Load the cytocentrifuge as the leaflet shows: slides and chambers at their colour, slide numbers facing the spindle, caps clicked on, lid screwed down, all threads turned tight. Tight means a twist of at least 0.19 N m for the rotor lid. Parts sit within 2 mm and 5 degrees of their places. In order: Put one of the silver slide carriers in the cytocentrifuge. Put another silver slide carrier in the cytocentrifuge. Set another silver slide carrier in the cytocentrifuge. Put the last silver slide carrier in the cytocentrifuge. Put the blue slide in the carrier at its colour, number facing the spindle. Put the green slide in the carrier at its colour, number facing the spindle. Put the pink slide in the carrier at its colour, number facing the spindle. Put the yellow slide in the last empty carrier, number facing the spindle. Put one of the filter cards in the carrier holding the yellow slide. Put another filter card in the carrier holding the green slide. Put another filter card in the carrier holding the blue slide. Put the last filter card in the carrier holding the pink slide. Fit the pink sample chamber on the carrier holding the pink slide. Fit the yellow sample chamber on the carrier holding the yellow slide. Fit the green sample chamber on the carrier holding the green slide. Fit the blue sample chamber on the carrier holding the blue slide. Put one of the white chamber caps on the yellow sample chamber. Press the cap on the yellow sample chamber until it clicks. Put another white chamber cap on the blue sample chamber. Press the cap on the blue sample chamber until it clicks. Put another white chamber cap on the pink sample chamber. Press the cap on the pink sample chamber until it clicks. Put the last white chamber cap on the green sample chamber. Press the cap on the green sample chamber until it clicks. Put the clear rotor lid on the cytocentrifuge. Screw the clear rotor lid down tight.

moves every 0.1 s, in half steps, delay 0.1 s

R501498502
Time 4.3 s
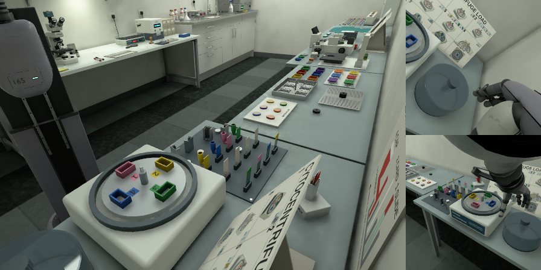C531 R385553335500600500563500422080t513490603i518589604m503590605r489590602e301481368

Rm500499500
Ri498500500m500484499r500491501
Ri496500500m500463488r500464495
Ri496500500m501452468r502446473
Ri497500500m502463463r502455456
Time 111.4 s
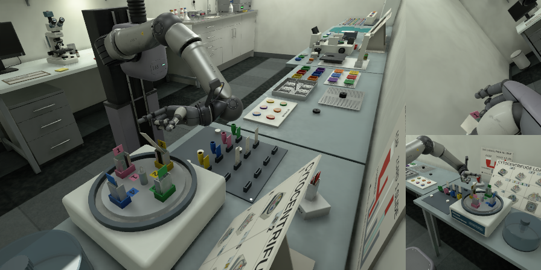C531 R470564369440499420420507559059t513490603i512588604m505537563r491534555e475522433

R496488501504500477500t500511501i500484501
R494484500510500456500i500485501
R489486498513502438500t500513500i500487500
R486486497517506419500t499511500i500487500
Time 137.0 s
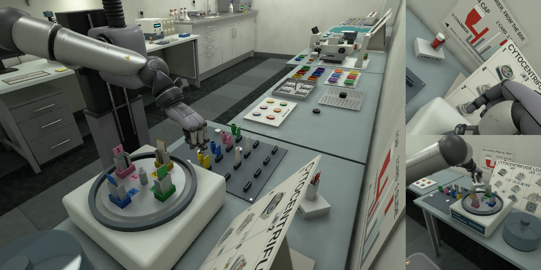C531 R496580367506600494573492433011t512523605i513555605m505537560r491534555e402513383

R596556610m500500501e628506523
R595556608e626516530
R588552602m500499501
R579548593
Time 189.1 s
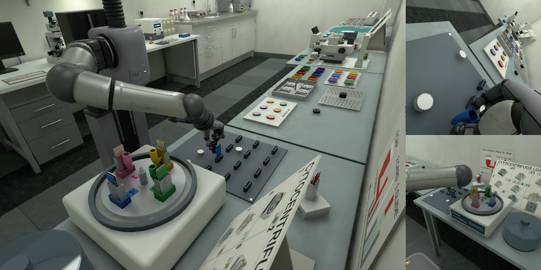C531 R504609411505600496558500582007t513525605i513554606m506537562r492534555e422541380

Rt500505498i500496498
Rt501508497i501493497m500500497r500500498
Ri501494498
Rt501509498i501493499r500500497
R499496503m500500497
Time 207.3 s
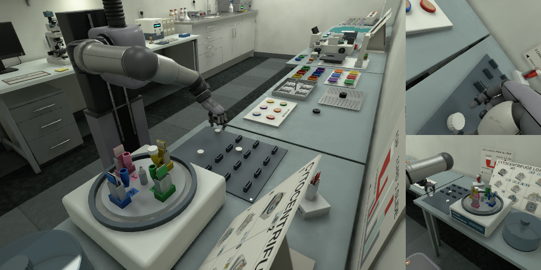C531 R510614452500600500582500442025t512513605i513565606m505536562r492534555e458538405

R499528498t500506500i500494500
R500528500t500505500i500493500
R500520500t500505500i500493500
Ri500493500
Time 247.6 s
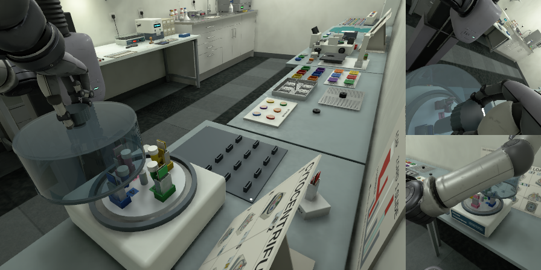C531 R448541339500600499489501599037t513513605i520562605m505563605r492535547e385513341

R568514586500452500500
R547516564500466500500
R528518541500478500500
R512512521
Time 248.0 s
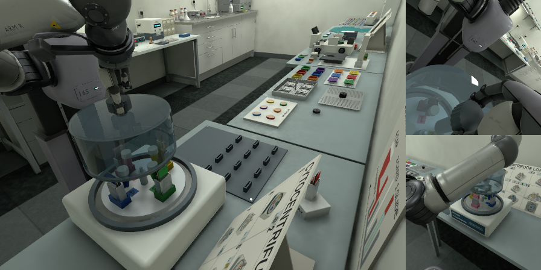C531 R460544353500600499462500593037t513513605i520562605m505563605r492536547e400513346

R503506509
hold
hold
hold
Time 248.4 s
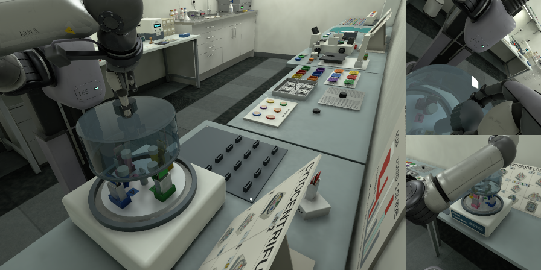C531 R461546355500600500459500591037t513513605i520562605m505563605r492536547e402513347

hold
hold
hold
R498494505
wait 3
R500512506
R500528511
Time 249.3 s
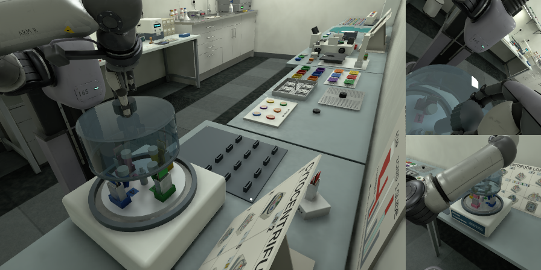C531 R460546355500600500460500591037t513513605i520562605m505563605r492536547e402513347

R500548511
R500556506
R499562504
R499562504
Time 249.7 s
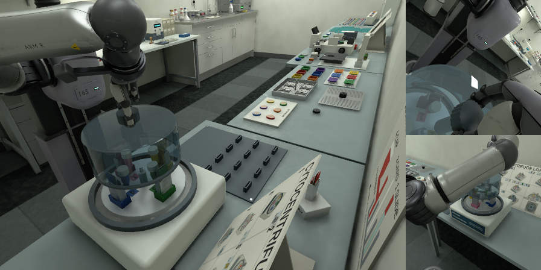C531 R461553356500600499460500591037t513513605i520562605m505563605r492536547e401516345

R499556504
R499548504
R499536504
R499526503
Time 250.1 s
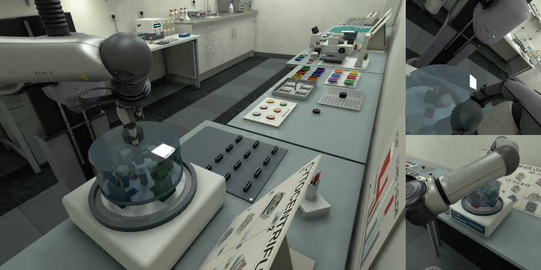C531 R461564356500600499460500591037t513513605i520562605m505563605r492536547e400519344

R499518503
R499512503497500499500e501512496
hold
hold
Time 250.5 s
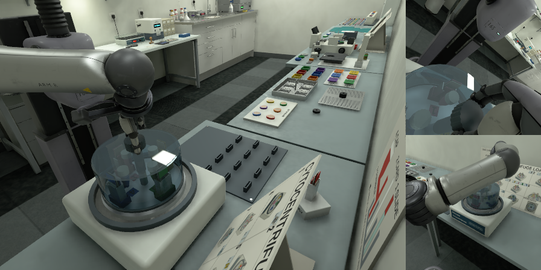C531 R461569355500600499460501591037t513513605i520562605m505563605r492536547e400521343

hold
hold
R499498504500518500500t501521495i499491498m499490497
R499498504500540500500t501518497i500492499m499492498
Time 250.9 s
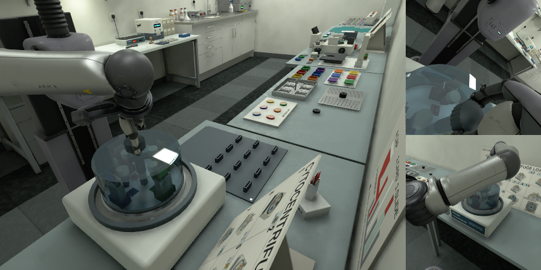C531 R461569355500600499460501591037t513513605i520562605m505562605r492536547e400522343

R499498504500574500500t501515497i500494499m499493498
R499498504501602497500t501514498m500494498
R499498504501624497500t501513498i499495499
R499498503501634497500t501512498m500495498e388492479
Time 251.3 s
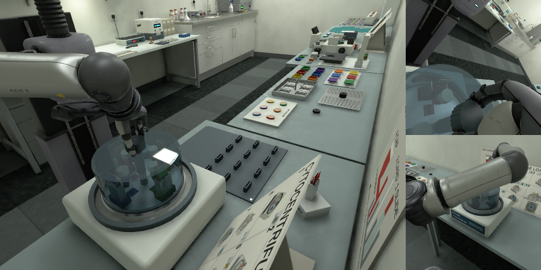C531 R461569356500600498505502600037t512512604i521562605m505562605r492536547e392521340

R499498503502638499500i499496499m500495499
R499498503502638499500t503511499
R499498504501630497500
R499498504501622497500t504510499
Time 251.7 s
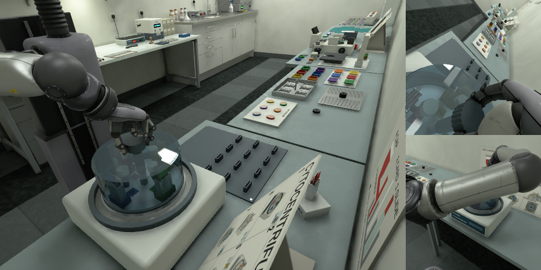C531 R461569355499600499576502565038t511513604i520563605m505564605r492536547e373518338

R499498504501614497500t504509499
R499498504499610498500
R498498505499606498500
R497498503500606500500e535404566
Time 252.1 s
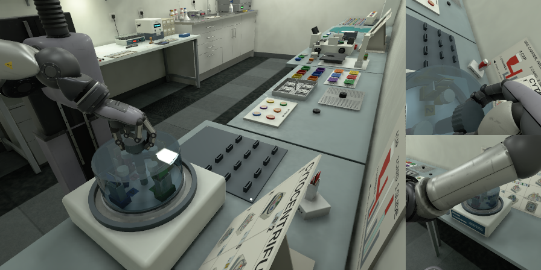C531 R461569356500600500600500501038t511513604i520563605m505564605r492536547e367506343

R497498503500606500500e547426557
R496498501498612501500
R498498501498622501500t504507499
R498498501496632501500e601452572
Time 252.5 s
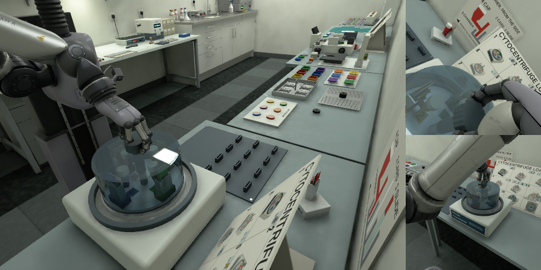C531 R461569356500600501581501441037t513514604i520564605m505566606r492536547e374492353

R497498503496638501500m500491498
R497498503496640501500
R497498503498640501500e607502559
R498496505498640501500
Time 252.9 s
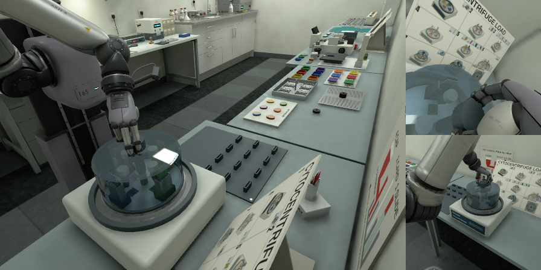C531 R461569355501600501512501401037t515514604i520564605m505565605r492536547e391485366

R498496505499638503500t499507499e593532532
R498496507499638503500
R498498507499634503500e572546510
R499498509499622503500e561540516
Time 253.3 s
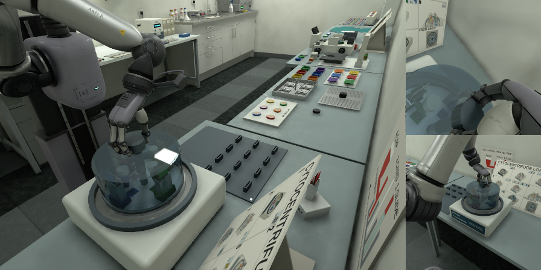C531 R461569355501600500435501424037t515513604i520563605m505564605r492536547e407489372

R499498509501596502500t498508499m499494498e549528524
R501496508501566502500e535514532
R501496508501536502500e521506522
hold
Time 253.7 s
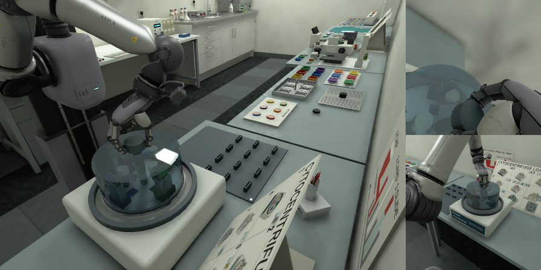C531 R460569355501600500405500469037t515513604i520563605m505564605r492536547e416494376

Rt497508499
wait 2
R501498508t498505500i500497500m500496499
R501498508500496500500t500501500i500499500m500499500e505498513
Rt500499500i500501500m500501500e505496519
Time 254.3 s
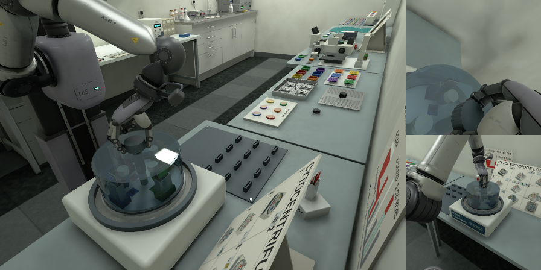C531 R460569355500600500404500473038t515513604i520563605m505564605r492536547e417494377

R501498508500494500500t500497500i500503500m500503500
R500498506501480502500t500496500i500504500m500504500
R499498504501458502500t499495500i499506500m500505500r500499501
R499498503500426500500t499497500i499505500r500499504
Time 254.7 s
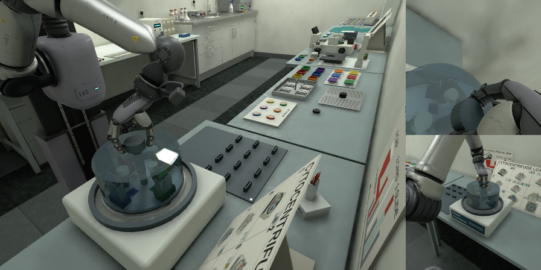C531 R461569355501600500405501469043t515510604i521566605m505567605r492536547e417494379

R499498503500398500500t498498500m500503500r500498505
R499498503500376500500r500498505e443450506
R499496504498366501500t499500500r500499505e427454486
R501498504498362501500
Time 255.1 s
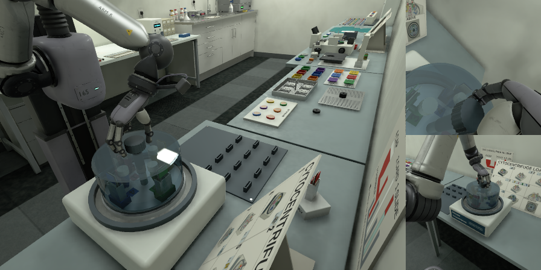C531 R461569355500600500427501431050t514507604i520571605m505571605r492534551e411487382

R501498504500362500500e409466465
R499498504500362500500
R499498504500362500500e399490439
R499498504500362500500
